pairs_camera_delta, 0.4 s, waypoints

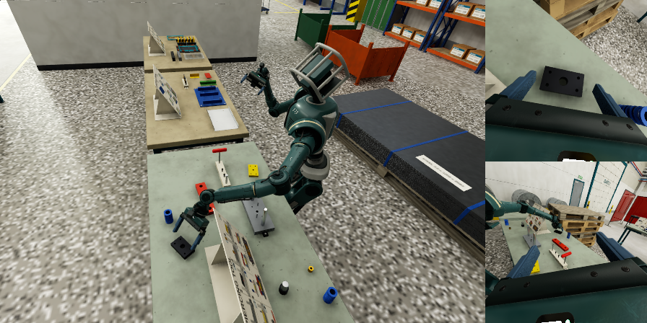R 48 -435 1484, -38 64 -67, -83 -56 -6, 110. L -247 326 1084, -50 86 8, -74 -47 48, 110. Base. Camera 1024, 6 -76 -65

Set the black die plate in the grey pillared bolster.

R: position x=+0 y=+0 z=+0 | L: position x=-10 y=+29 z=+7 rotation rx=-0.5 ry=-0.2 rz=+0.1 | base forward=+0 left=+0 turn_left=+0.0
